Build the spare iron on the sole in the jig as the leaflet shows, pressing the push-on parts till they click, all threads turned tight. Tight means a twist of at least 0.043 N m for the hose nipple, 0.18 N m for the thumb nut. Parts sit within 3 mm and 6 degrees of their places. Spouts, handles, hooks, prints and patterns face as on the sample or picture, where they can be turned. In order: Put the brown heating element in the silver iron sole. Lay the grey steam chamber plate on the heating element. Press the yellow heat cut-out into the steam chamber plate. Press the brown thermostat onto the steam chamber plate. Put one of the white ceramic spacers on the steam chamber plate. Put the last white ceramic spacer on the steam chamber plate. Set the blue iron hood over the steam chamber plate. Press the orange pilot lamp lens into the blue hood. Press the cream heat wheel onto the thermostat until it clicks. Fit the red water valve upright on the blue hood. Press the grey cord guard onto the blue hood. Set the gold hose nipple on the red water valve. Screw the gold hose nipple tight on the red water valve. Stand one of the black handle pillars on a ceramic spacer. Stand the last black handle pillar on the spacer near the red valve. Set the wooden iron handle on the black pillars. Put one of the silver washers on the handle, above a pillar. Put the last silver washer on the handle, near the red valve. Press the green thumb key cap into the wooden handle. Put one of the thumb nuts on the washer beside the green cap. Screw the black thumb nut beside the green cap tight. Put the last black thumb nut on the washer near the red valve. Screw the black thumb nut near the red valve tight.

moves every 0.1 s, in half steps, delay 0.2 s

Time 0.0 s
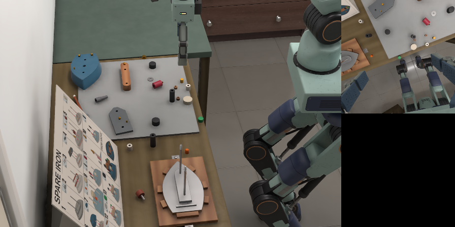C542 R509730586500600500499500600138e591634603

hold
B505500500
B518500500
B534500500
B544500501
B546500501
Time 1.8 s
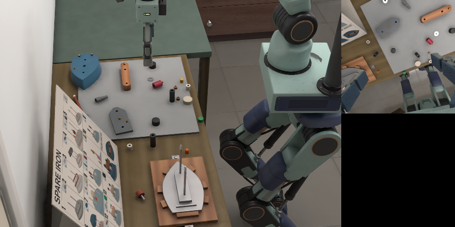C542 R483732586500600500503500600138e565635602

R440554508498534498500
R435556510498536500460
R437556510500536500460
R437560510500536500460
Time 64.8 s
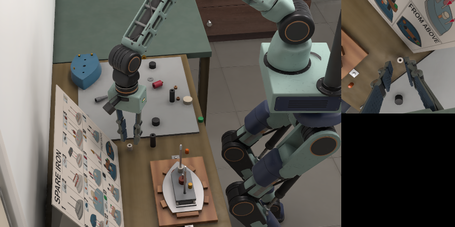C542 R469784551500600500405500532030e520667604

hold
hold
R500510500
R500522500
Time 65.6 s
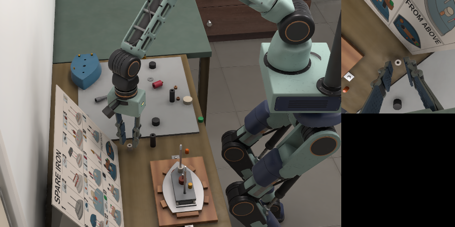C542 R469790551500600501405499533030e518670603

hold
R500502500
hold
R498500500500500500477
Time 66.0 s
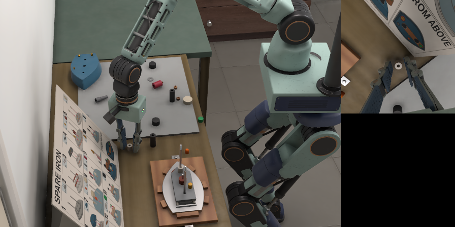C542 R469793551500600501405499532030e518671602

hold
R500500500
hold
hold
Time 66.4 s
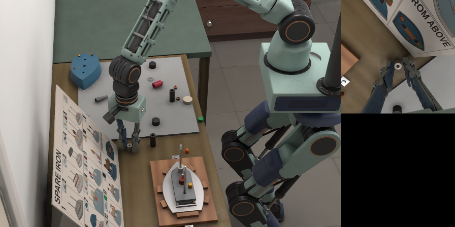C542 R469793551499600501405499532015e518671602

hold
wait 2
R500492500e499500508
R502480498
R509466489
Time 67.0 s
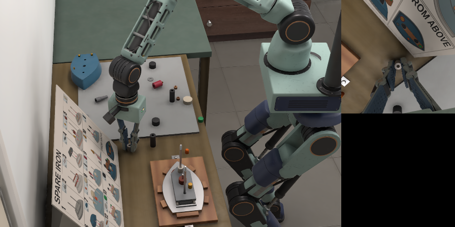C542 R469793551499600501405499532014e518671603

R520454476500502500500
R534448457
R548446439
R558448430502502500500
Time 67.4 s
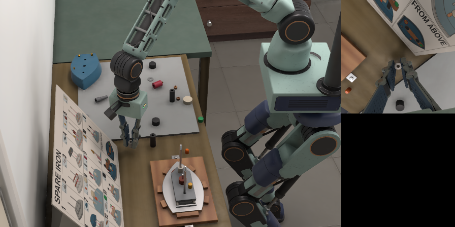C542 R472785547499600500406499533014e521666601

R557448428
R559448426500502498500
R559448424
R557450426500502500500
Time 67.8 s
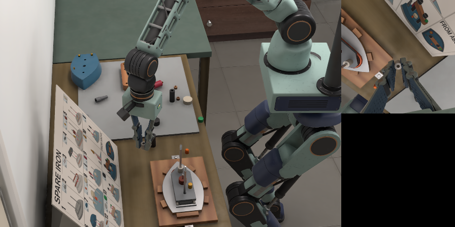C542 R484773532499600501406499534014e528659593

R557448426500502500500
R557448428
R557448428500502498500e521494468
R556452430e517498468
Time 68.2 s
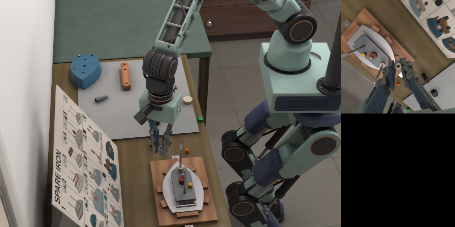C542 R497762516499600501407499536014e535656585

R548456437500502500500e517498468
R538466452
R523480470
R511492485
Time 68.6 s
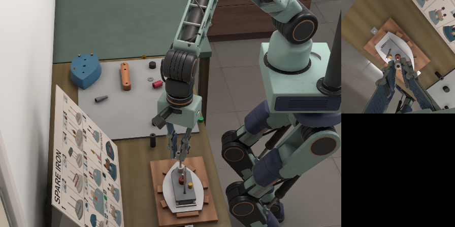C542 R508752502499600501407499537014e538655578

hold
hold
hold
R500508502
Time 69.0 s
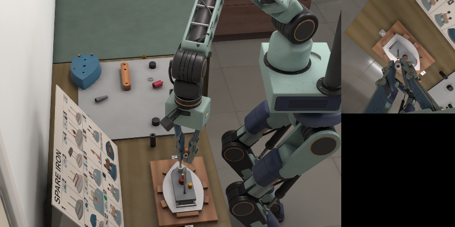C542 R510750499499600501407499537014e539655577

R500516500
R498524500
R498526500
R500524500
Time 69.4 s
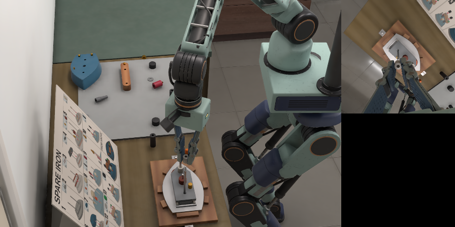C542 R510752499499600501407499537014e538656577

R500520500
R502522502
R502524500
R500520500
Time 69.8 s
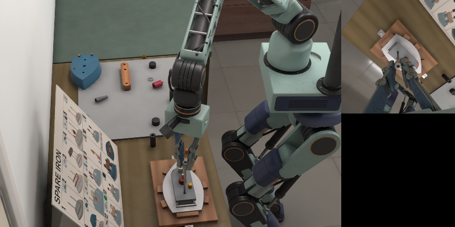C542 R510757499499600501407499537014e537658576

R498514500
hold
hold
R498506500
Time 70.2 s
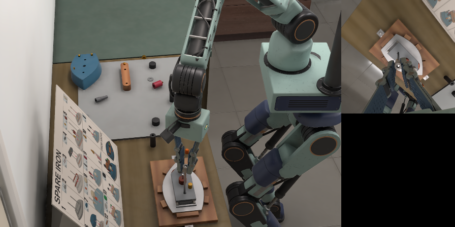C542 R510760499499600501407499537014e537658575

R498502500
R498498500
R496496500
hold
R500500500
R500506500
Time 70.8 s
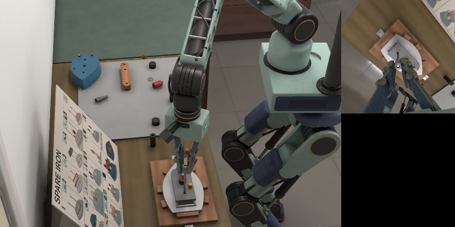C542 R510760499499600501407499537014e537658576

R500508500
R500508500
R500510500
hold
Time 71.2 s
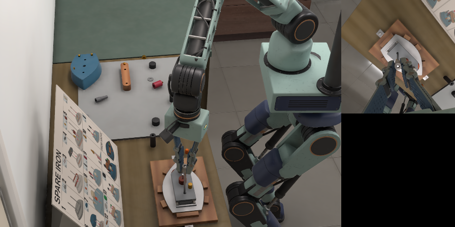C542 R510760499499600501407499537014e536658575

hold
R500506500
R500504500
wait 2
R500504498
hold
R502504498
R504504498
R504504500
R504504502
R502504504
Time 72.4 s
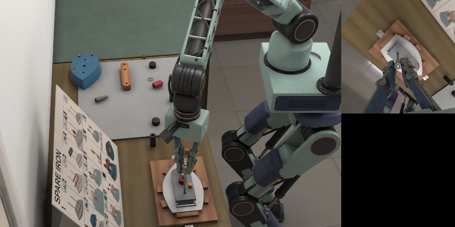C542 R510760499499600501407499537014e537658575

R500500504
R498498502
R498500502
R496500500
